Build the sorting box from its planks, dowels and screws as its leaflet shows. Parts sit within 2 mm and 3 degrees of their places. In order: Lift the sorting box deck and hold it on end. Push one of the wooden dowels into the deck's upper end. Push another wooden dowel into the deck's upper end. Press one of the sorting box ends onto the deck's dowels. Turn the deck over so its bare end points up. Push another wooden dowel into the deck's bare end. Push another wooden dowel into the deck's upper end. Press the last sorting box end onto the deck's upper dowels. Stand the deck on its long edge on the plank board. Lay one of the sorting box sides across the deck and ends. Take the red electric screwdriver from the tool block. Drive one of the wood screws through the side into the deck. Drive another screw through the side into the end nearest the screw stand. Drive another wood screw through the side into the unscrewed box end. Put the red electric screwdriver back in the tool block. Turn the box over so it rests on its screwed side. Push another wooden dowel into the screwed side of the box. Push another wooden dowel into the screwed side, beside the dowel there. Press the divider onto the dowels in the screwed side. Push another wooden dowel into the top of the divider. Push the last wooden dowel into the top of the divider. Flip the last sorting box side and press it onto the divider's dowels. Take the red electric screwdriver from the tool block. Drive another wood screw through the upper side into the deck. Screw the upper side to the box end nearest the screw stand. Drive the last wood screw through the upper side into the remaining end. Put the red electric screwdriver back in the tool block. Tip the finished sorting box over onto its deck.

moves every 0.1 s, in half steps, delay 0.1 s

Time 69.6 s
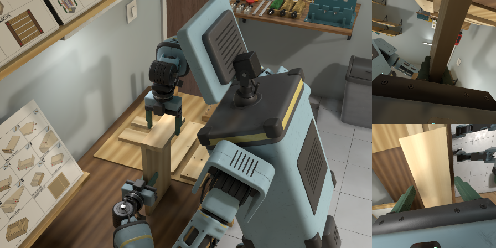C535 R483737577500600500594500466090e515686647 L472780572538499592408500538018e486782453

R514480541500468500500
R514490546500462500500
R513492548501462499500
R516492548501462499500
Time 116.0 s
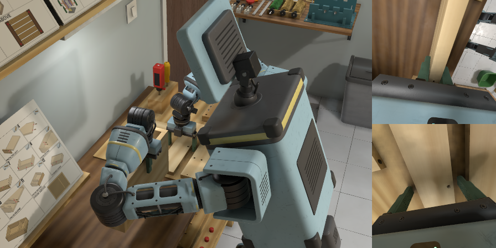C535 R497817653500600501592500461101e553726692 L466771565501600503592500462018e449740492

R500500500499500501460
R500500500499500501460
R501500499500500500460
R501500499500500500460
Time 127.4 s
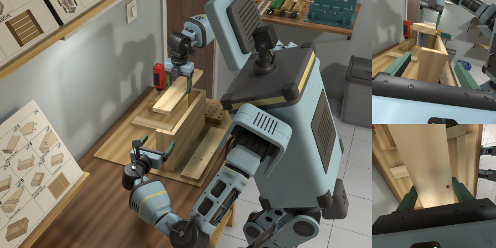C535 R493762674500600500592500462075e555700725 L477771607538500593593500462100e504778496

R471506446e456502465
R485500472e481496482
Re494500495
hold
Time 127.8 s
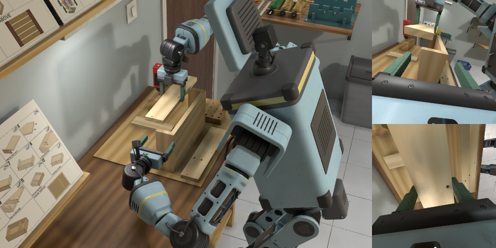C535 R488763664500600500592500462075e545700717 L477770607538500593593500462100e504778496

R501502501499500499500
hold
hold
hold
hold
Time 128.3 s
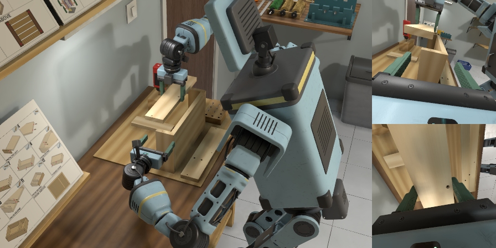C535 R488764665500600500592500462075e545700717 L477771607538500593593500462100e504778496

L501502499
hold
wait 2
R507502493
R516504482
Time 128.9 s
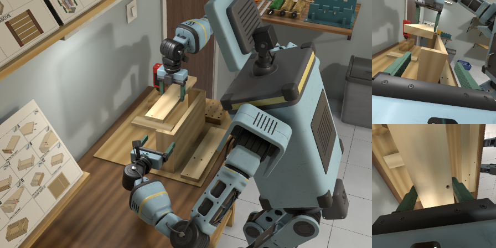C535 R488764665500600500592500462075e545700717 L477771607538500593593500462100e504778496

R526508472
R533510465
R534514466e497494494
R530514471e495490490
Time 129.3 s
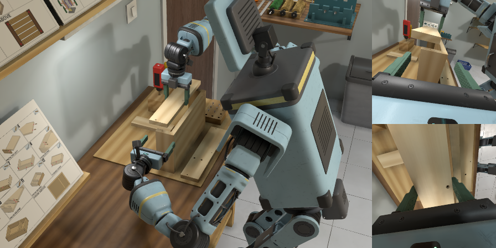C535 R493766659500600500592500462075e544699717 L477771607538500593593500462100e504778496

R519514479e496500496
R510514490e496506499
R503510497
R500508500
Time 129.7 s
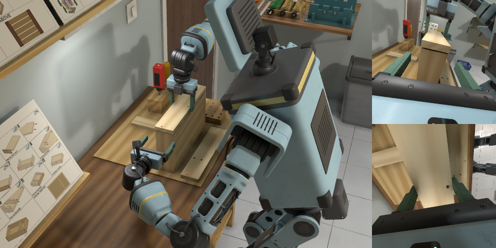C535 R498769655500600500592500462075e544699716 L477771607538500593593500462100e504778496

hold
hold
R500498500
hold
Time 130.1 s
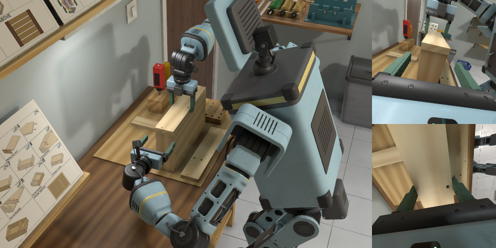C535 R498770655500600500592499462075e543700716 L477771607538500593593500462100e504778496

hold
hold
R500498500500500500521
R500500500
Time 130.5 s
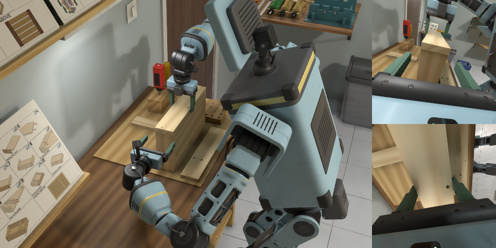C535 R498770655500600500592500462075e543699716 L477771607538500593593500462100e504778496

hold
hold
hold
R505502510 L505498510
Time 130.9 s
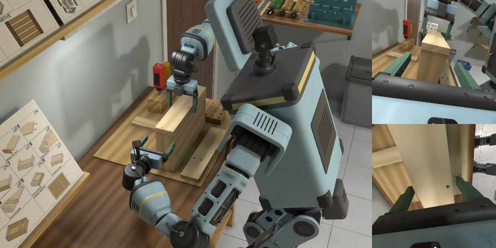C535 R498770655500600500592500462096e543699716 L477771607538500593593500462100e504778496

R511504526 L511498524
R520504549 L519496545500498500500
R528504570 L524496563
R533504582 L530496574
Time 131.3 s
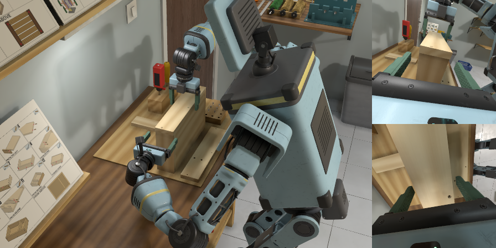C535 R501770662500600500592500462096e548701720 L480770614537500593593500463100e503780499

R537504586e574510550 L533496577500498503500
R537502586501500499500e578506545 L529496568
R536502585 L523496557500498500500
R533508577 L519498542
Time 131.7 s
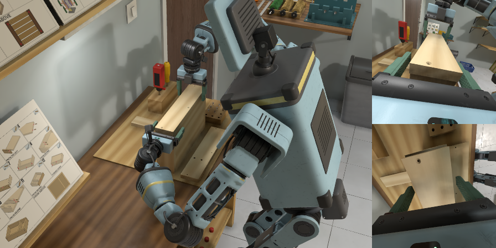C535 R508771681500600500592500462096e563703731 L486770629536500593593501464100e499783509

R527510566 L512496528
R519516545 L506500517
R509516522 L503502511
R503512506
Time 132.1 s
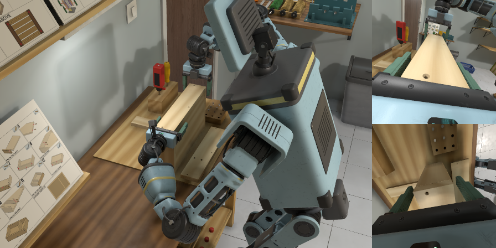C535 R513774693500600500592500462096e576708737 L488769635536500593593501464100e497785514

L502500504
L502500504
R499500501500500500460 L502500504501498501460
R499500501500500500460 L502500504500498500460
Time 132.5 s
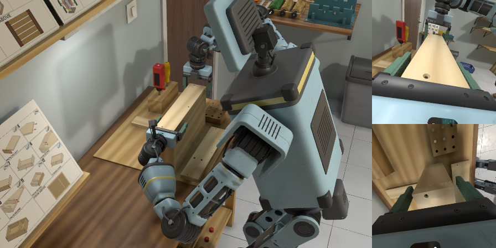C535 R513775693501600500592499462095e576709737 L488769635536500593593501464099e497785514

R500500500500500500460 L501500501500500500460
R501500501500500500460 L501500501500500500460
R501500501500502500490 L497500503501496501460
R501500501500502500490 L497500503501496501490
R500500500500502500490 L497500503501496501490
